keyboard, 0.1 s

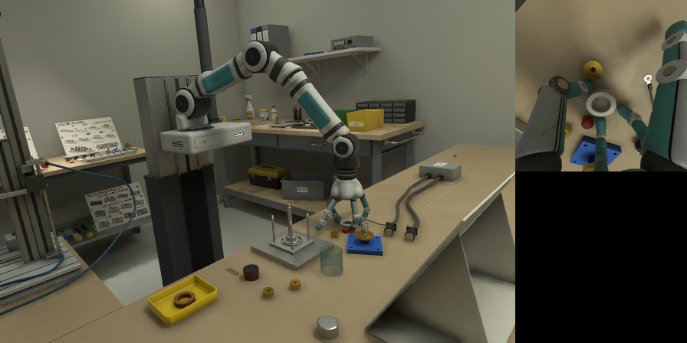R 257 450 1012, 0 100 0, 71 0 -70, 58, tips 0 -37 147, 113 -36 129, 22 30 147, -22 30 146, -111 -36 131. Camera 465, -2 25 97, 100 8 0

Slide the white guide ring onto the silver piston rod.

> x3 thumb 0 2 0 middle -2 -2 0 ring 1 -1 0 little 2 0 2
